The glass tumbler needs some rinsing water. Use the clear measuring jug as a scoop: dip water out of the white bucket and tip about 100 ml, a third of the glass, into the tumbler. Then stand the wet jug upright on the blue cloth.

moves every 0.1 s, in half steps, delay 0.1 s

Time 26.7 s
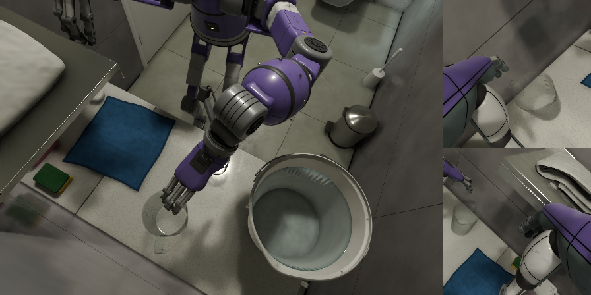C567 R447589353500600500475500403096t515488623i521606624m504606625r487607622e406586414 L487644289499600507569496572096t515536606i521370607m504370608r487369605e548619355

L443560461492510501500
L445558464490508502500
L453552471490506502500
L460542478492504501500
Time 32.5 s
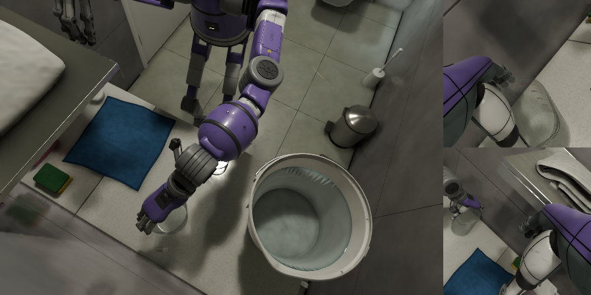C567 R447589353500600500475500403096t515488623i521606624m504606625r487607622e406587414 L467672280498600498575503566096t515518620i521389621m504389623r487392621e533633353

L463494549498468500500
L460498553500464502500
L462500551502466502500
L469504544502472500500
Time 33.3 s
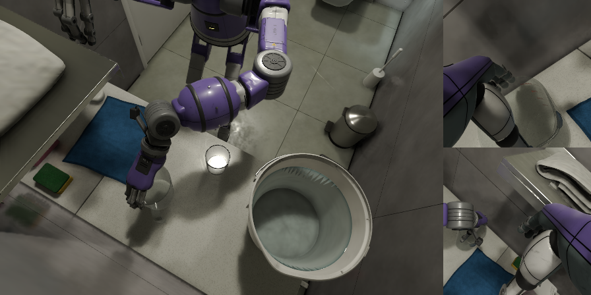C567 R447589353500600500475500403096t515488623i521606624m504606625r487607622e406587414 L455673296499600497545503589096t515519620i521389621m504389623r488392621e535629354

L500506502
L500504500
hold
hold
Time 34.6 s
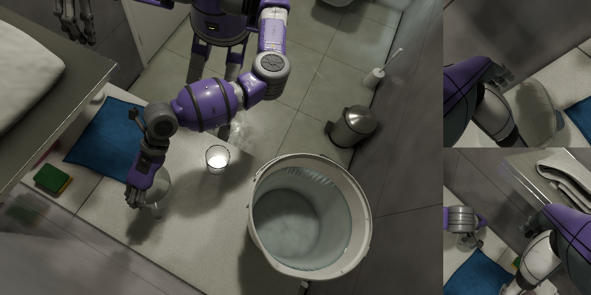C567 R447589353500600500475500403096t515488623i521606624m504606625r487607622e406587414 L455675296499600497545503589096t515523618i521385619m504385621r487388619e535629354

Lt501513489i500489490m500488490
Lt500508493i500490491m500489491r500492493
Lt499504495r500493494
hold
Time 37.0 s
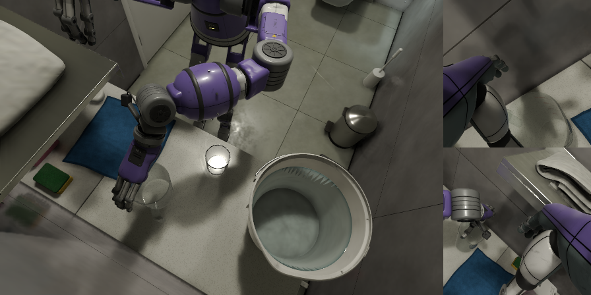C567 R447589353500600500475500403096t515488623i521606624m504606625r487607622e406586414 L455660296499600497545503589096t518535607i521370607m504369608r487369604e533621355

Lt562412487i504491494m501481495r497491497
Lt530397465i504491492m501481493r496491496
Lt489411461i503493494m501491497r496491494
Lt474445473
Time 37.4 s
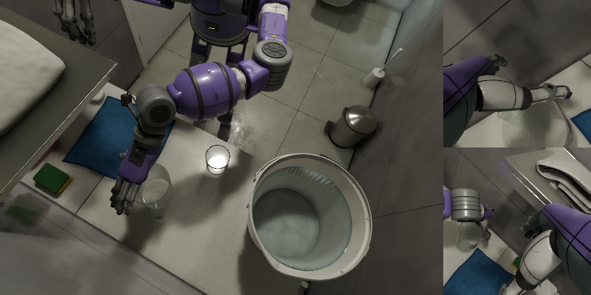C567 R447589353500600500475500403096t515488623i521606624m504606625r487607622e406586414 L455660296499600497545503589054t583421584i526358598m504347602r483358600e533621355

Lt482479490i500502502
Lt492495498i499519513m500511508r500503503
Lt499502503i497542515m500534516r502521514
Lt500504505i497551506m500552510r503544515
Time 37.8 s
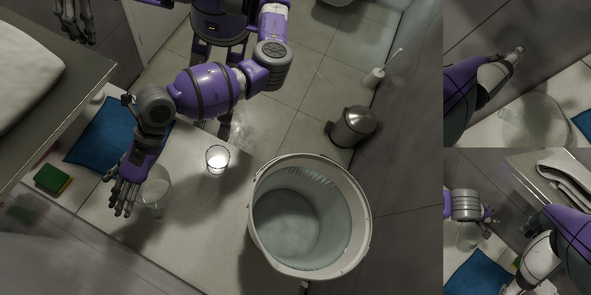C567 R447589353500600500475500403096t515488623i521606624m504606625r487607622e406586414 L455660296499600497545503589023t564400574i526368606m505355609r483358600e533621355

Lt501504505i498542496m500552499r503553506
Lm500532494r502543495
Lr501523493
Li500503498m500506498r501510496
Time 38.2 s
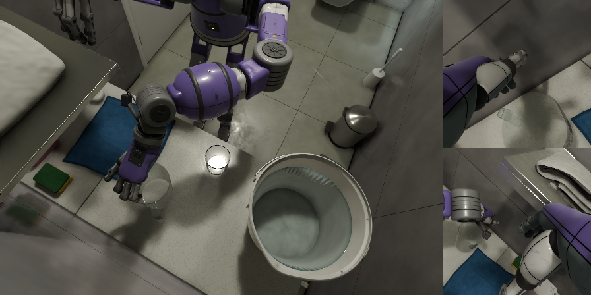C567 R447589353500600500475500403096t515488623i521606624m504606625r487607622e406586414 L455660296499600497545503589000t564404579i523417606m505412613r486416608e533621355

Lm500503498
L500500500500498502500
L498502500498496502500
L498502498495494505500
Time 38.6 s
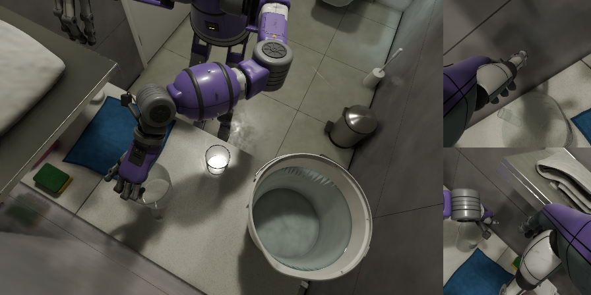C567 R447589353500600500475500403096t515488623i521606624m504606625r487607622e406586414 L455660296498600497544504590000t564404579i523419605m505416611r487422606e534621355

L496502499491492510500
L493504497488488516500
L493506495487486520500
L493508495486486525500
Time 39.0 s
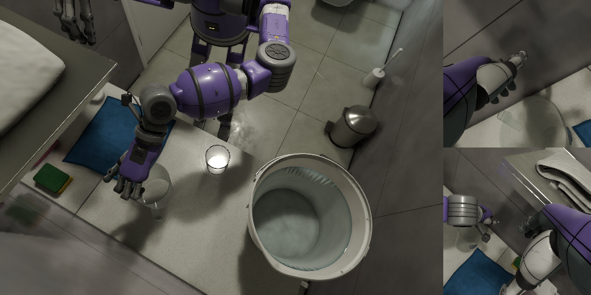C567 R447589353500600500475500403096t515488623i521606624m504606625r487607622e406586414 L453661295488599488535516592000t564404579i523419605m505416611r487422606e537623354

L493508495484486527500
L493508495487488529500e528516497
L493506493487492531500
L492504491489496532500
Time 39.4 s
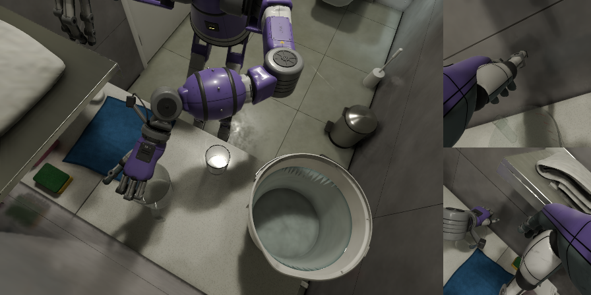C567 R447589353500600500475500403096t515488623i521606624m504606625r487607622e406587414 L451662294469592476522532592000t564404579i523419605m505416611r487422606e543627353

L494506489491498534500
L498504486493500534500
L498506486493502534500
L498506486495506533500
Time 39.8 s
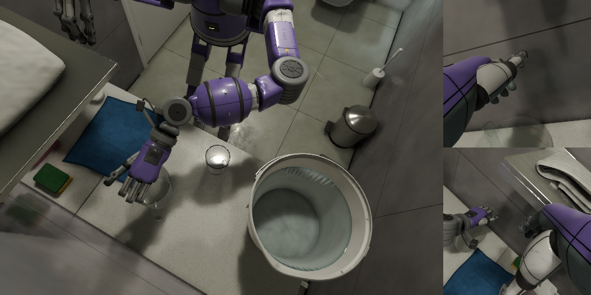C567 R447589353500600500475500403096t515488623i521606624m504606625r487607622e406587414 L450662291450582471514540591000t564404579i523419605m505416611r487422606e549636353

L499506484497510533500
L501506482499514531500
L503506481501516532500e517538505
L503504483501516532500e515532506
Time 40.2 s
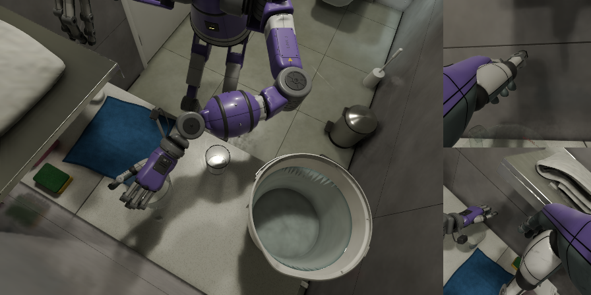C567 R447589353500600500475500403096t515488623i521606624m504606625r487607622e406586414 L449663288430568475511544589000t564404579i523419605m505416611r487422606e553645354

L505502483503518532500e511530506
L506500485505518530500
L508496487509516529500
L506496489511514527500
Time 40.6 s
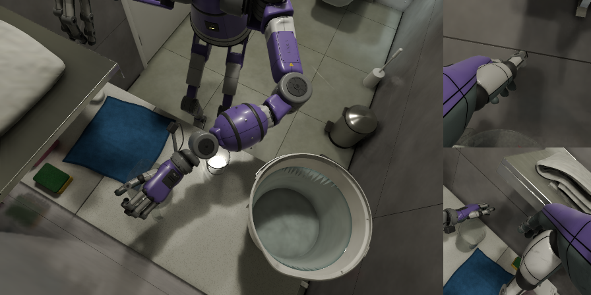C567 R447589353500600500475500403096t515488623i521606624m504606625r487607622e406586414 L449662285413548489513543589000t564404579i523419605m505416611r487422606e555650355

L505494491514514526500
L501494494520512523500
L501494494523508518500
L499496494527506514500
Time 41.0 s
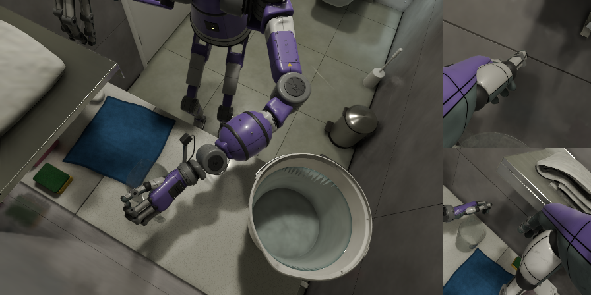C567 R447589353500600500475500403096t515488623i521606624m504606625r487607622e406586414 L450661284406535501514535593000t564404579i523419605m505416611r487422606e553647354

L501498494530504509500
L503498493532500507500
L507500493533498505500
L509500492535498502500
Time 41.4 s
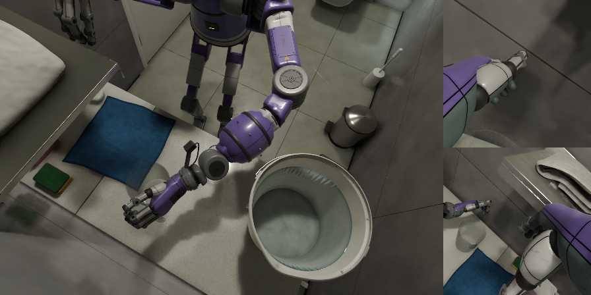C567 R447589353500600500475500403096t515488623i521606624m504606625r487607622e406586414 L450660283404526510514514598000t564404579i523419605m505416611r487422606e551637353

L513498492533496501500
L515500493529496501500
L515500495525496502500
L512500496520496501500
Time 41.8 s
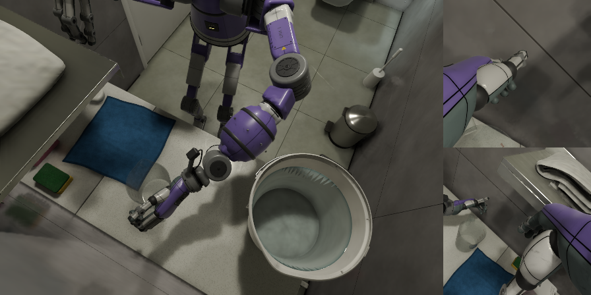C567 R447589353500600500475500403096t515488623i521606624m504606625r487607622e406586414 L453660281403522513511492599000t564404579i523419605m505416611r487422606e549628354

L508500497514498500500
hold
L500500500502500500500
L500500500
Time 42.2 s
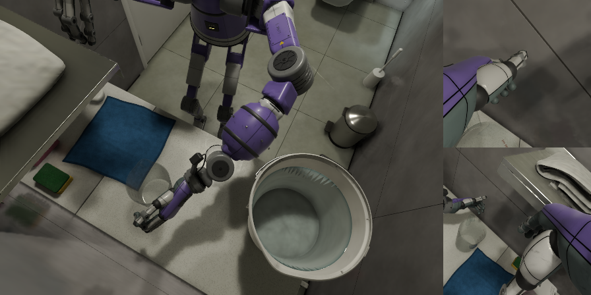C567 R447589353500600500475500403096t515488623i521606624m504606625r487607622e406586414 L454660281403520514510483598000t564404579i523419605m505416611r487422606e547625354

hold
hold
L500510500
L502522500
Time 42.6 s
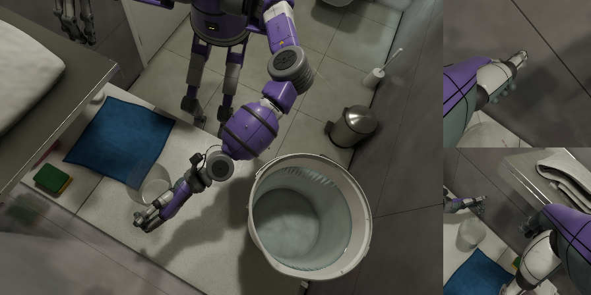C567 R447589353500600500475500403096t515488623i521606624m504606625r487607622e406586414 L454660281403520514510483598000t564404579i523419605m505416611r487422606e547625354

L504536499
L504544499
L502550500
L502550500
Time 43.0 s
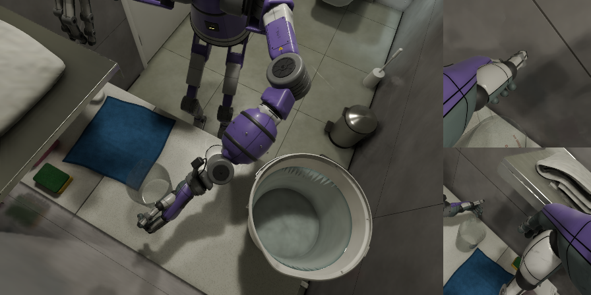C567 R447589353500600500475500403096t515488623i521606624m504606625r487607622e406586414 L455669281403520514510483598000t564404579i523419605m505416611r487422606e548632353

L500546500
L500546500
L498544500
L500542500
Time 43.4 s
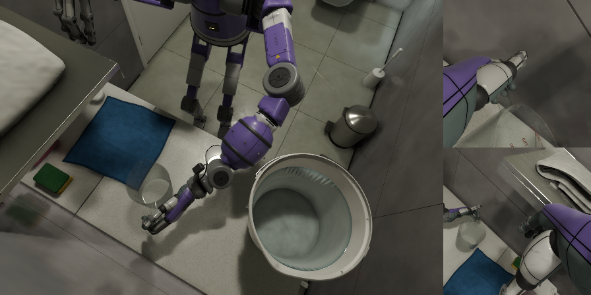C567 R447589353500600500475500403096t515488623i521606624m504606625r487607622e406586414 L455679281403521514510483598000t564404579i523419605m505416611r487422606e546640353

L500530500
L500520500
L500510500
L500504500
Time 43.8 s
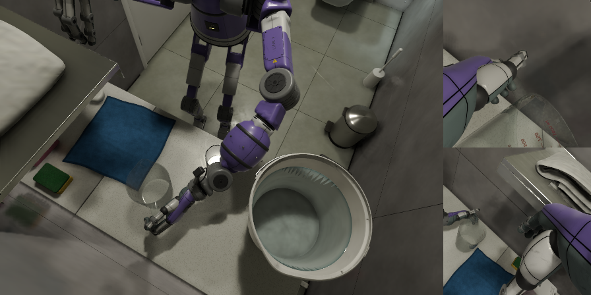C567 R447589353500600500475500403096t515488623i521606624m504606625r487607622e406586414 L455684281403520514510483598000t564404579i523419605m505416611r487422606e545643353

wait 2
Li499513493m500514492r501513492
hold
Li499513493m500514492r500513492
Li500510491m500512490r499497502
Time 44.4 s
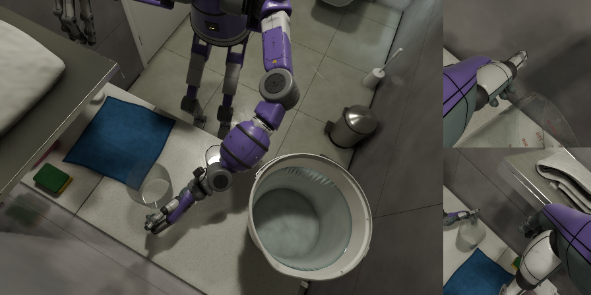C567 R447589353500600500475500403096t515488623i521606624m504606625r487607622e406586414 L455684281403520514510483598000t564404579i522431599m505428604r488433599e545643353

Li500509491m500511490
Li500508490m500509489r500494504
Li500507490m500507489
Li500506490m500506489
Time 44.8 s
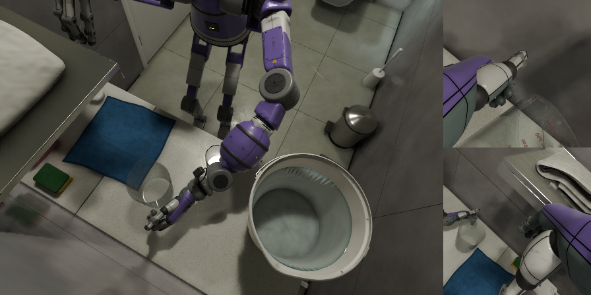C567 R447589353500600500475500403096t515488623i521606624m504606625r487607622e406586414 L455684281403520514510483598000t564404579i522442587m505441592r487429602e545643353

Li500506489m500507488
Li500506489m500507488
Li500504491m500506488
Li500499500m501500500r500503498
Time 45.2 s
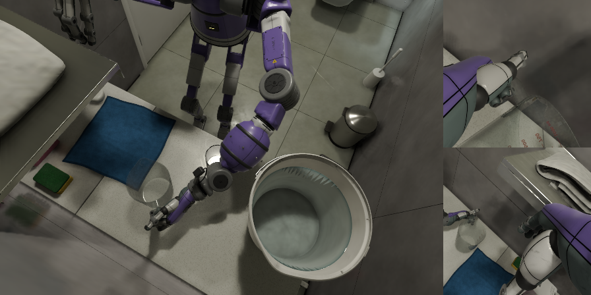C567 R447589353500600500475500403096t515488623i521606624m504606625r487607622e406586414 L455684281403520514510483598000t564404579i522450572m505450575r487429602e545643353

Lt499500500i500500499m500500499r500504497
Lt497499500i500500499m500500499r500505497
Lt495498500i500500499m500500499r500505497
Lt494497499i500500498m500500498r500504497
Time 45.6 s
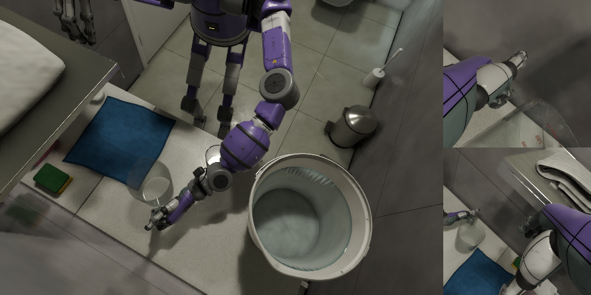C567 R447589353500600500475500403096t515488623i521606624m504606625r487607622e406586414 L455684281403520514510483598000t562403579i522450571m505450573r487434599e545643353

Lt495498499i500500498m500500498
Lt496498499
L498500498t497499499r500502499
Li500500499m500500498
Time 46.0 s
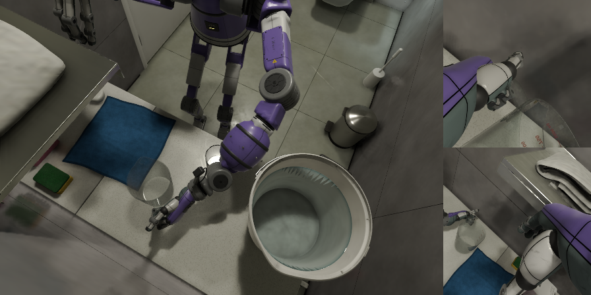C567 R447589353500600500475500403096t515488623i521606624m504606625r487607622e406586414 L455684281403520513510483598000t556401578i522450569m505450571r487437597e545643353

L496502501
Lt499500500i500500499r501501499
L498502500i500500499m500500498r501501499
L498502498t502501501
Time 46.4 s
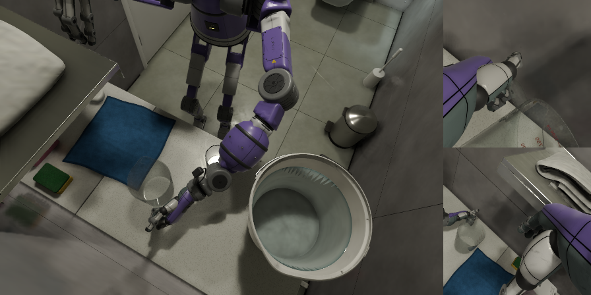C567 R447589353500600500475500403096t515488623i521606624m504606625r487607622e406586414 L454684281403520513510483598000t555400578i522450569m505450570r488439596e545644353

L496502499t504501501m500500499r500503497
Lt507503501m500500499r500503497
L496502501t507503501i500500499r500503496
Lm500500499r500503496
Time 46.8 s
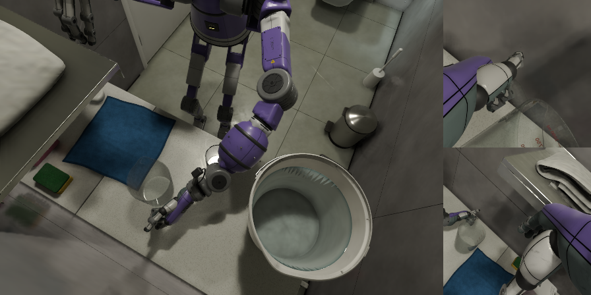C567 R447589353500600500475500403096t515488623i521606624m504606625r487607622e406586414 L454684281403520513510483598000t560402579i522450568m505450569r488442593e544644353

L496502501m500500499r500503496
Li500500497m500500497
L498498500i500500498m500500498r500503496
L498494500r500503496
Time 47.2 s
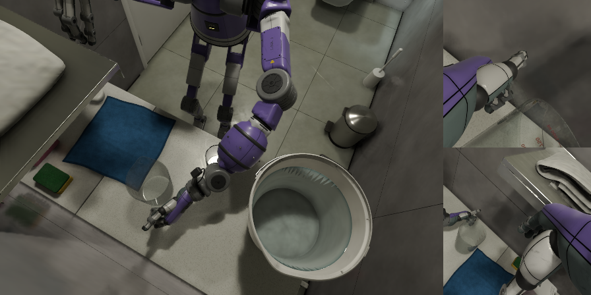C567 R447589353500600500475500403096t515488623i521606624m504606625r487607622e406586414 L453684281403520514510483598000t564404579i522450566m505450567r488445588e543644353

L500484500498498500500i501500497m500500497
L500472498r500502497
L500460498494498501500i500500498
L502450498488498500500m500500499r500502497
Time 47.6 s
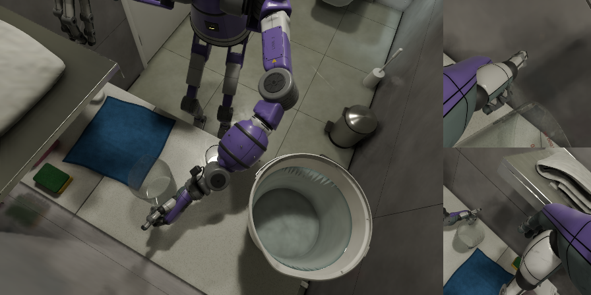C567 R447589353500600500475500403096t515488623i521606624m504606625r487607622e406586414 L453680280403520512509484598000t564404579i523451564m505450565r488448584e545642353

L504442499483496497500i500500499m500500499r500502497
L508436497481492493500r500502496
L513430494480486489500
L519426491481484485500i500500497m500499497r500501497
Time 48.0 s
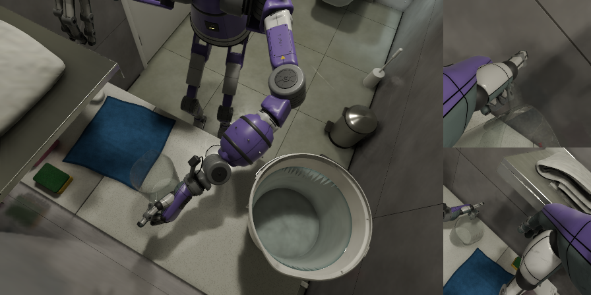C567 R447589353500600500475500403096t515488623i521606624m504606625r487607622e406586414 L454668279403525505504497600000t564404579i523451564m505450565r488450580e553639354

L525420490485480482500r500501497
L531418491489476482500r500501497
L535420492492474479500i500499497m500499497r500501497
L537422490495472481500r500501497
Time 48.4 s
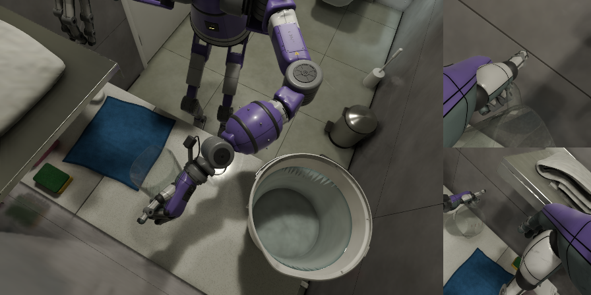C567 R447589353500600500475500403096t515488623i521606624m504606625r487607622e406586414 L460651277408537486488508599000t564404579i523452562m505450564r488451576e560633355

L538424488495472481500m500499497r500501497e509444507
L541424489497472480500i500499497m500499497r500501497e504438510
L545422489499470480500r500501497e500436512
L549422490499470480500m500499497r500501497e496438513
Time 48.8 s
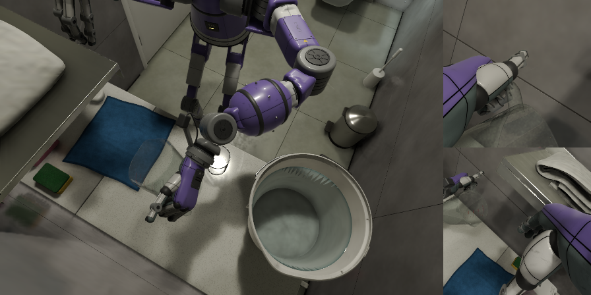C567 R447589353500600500475500403096t515488623i521606624m504606625r487607622e406586414 L469635273420549466469515594000t565405579i522452561m505451563r488453572e561621357

L553422489500474478500m500499497r500500497e494440515
L559424490502476475500i501499497m500499497r500500497e492442515
L567428489506478473500m500499497r500500497e493446517
L573436488508482472500m500499497r500500497e493452517
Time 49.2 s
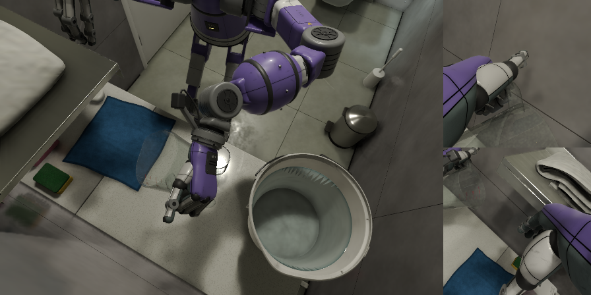C567 R447589353500600500475500403096t515488623i521606624m504606625r487607622e406586414 L482619270437561452455521587000t565405579i523452560m505452561r488453569e560609360

L579444487510486472500i500499497m500499497r500500497
L585454484512492472500m500499497r500500497
L588466479513498471500m500499497r500500497
L591480477513502471500m500499497r500500497
